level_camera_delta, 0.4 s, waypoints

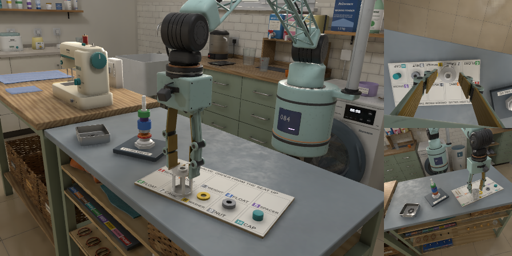R -14 384 799, 0 100 0, -70 0 72, 74. Camera 477, 1 33 94, 100 -3 0

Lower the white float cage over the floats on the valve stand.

R500516500500501500499
